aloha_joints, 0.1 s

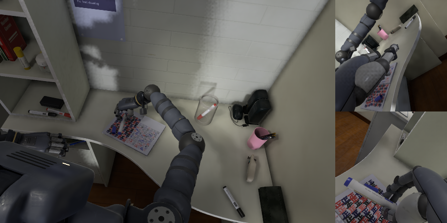R joints 70 20 -76 59 113 -66 -59, 589 -13 69, -13 14 -98, 4 99 14, 12, tips 14 33 124, 23 60 125, 6 60 125, -10 43 56, -22 42 51. L joints 92 92 -107 139 124 -37 -63, 321 181 167, 13 -32 -94, -11 94 -33, 0, tips 65 -96 80, 23 -80 105, 5 -84 111, -13 -78 106, -32 -69 91. Torso joints 627. Camera -19 -201 957, 61 -2 -79, 8 -99 9
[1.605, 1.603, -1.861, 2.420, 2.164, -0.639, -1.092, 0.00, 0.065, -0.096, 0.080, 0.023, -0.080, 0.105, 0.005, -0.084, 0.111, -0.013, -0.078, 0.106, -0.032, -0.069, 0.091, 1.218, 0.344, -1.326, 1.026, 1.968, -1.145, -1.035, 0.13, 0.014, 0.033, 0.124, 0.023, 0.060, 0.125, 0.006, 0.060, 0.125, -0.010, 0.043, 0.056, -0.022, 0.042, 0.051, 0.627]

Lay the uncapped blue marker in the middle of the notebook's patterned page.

[1.605, 1.602, -1.861, 2.421, 2.163, -0.638, -1.091, 0.00, 0.065, -0.096, 0.080, 0.023, -0.080, 0.105, 0.005, -0.084, 0.111, -0.013, -0.078, 0.105, -0.032, -0.069, 0.091, 1.234, 0.270, -1.339, 0.846, 1.943, -1.198, -1.105, 0.00, 0.015, 0.042, 0.122, 0.023, 0.055, 0.124, 0.005, 0.056, 0.124, -0.011, 0.042, 0.056, -0.021, 0.041, 0.052, 0.627]
